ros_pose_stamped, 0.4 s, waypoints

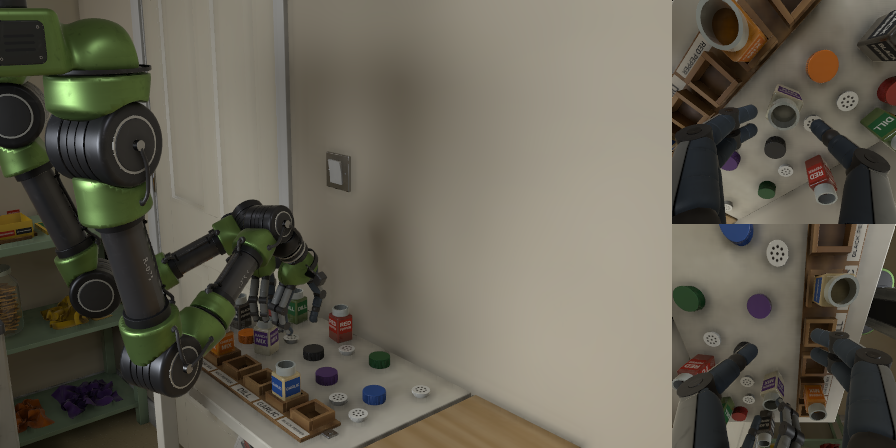R 512 -75 993, 0 0 -100, -100 -9 0, 58, tips 0 -38 145, 12 37 147, -12 37 146. L 541 101 955, -1 -1 -100, 75 66 -2, 58, tips 0 39 146, 12 -37 146, -12 -37 146. Base. Camera -296 -1220 1596, 60 75 -27, 78 -62 -1
right_pose: {position: {x: 0.5119, y: -0.0747, z: 0.9925}, orientation: {x: -0.738, y: 0.674, z: 0.000, w: 0.003}}
right_gripper: {position: 0.0581}
right_thumb: {thumb_x: 0.0000, thumb_y: -0.0381, thumb_z: 0.1450}
right_index: {index_x: 0.0115, index_y: 0.0373, index_z: 0.1466}
right_middle: {middle_x: -0.0115, middle_y: 0.0370, middle_z: 0.1461}
left_pose: {position: {x: 0.5413, y: 0.1010, z: 0.9552}, orientation: {x: -0.411, y: -0.912, z: 0.007, w: 0.004}}
left_gripper: {position: 0.0584}
left_thumb: {thumb_x: 0.0000, thumb_y: 0.0386, thumb_z: 0.1456}
left_index: {index_x: 0.0115, index_y: -0.0368, index_z: 0.1462}
left_middle: {middle_x: -0.0115, middle_y: -0.0370, middle_z: 0.1463}
base: {forward: 0.0000, left: 0.0000, turn_left: 0.000}

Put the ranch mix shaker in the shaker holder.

right_pose: {position: {x: 0.5119, y: -0.0753, z: 0.9921}, orientation: {x: -0.738, y: 0.674, z: 0.000, w: 0.003}}
right_gripper: {position: 0.0588}
right_thumb: {thumb_x: 0.0000, thumb_y: -0.0383, thumb_z: 0.1450}
right_index: {index_x: 0.0115, index_y: 0.0380, index_z: 0.1466}
right_middle: {middle_x: -0.0115, middle_y: 0.0374, middle_z: 0.1462}
left_pose: {position: {x: 0.5422, y: 0.1010, z: 0.9376}, orientation: {x: -0.407, y: -0.914, z: 0.008, w: 0.004}}
left_gripper: {position: 0.0401}
left_thumb: {thumb_x: 0.0000, thumb_y: 0.0266, thumb_z: 0.1456}
left_index: {index_x: 0.0115, index_y: -0.0248, index_z: 0.1462}
left_middle: {middle_x: -0.0115, middle_y: -0.0250, middle_z: 0.1463}
base: {forward: -0.0002, left: 0.0002, turn_left: 0.000}
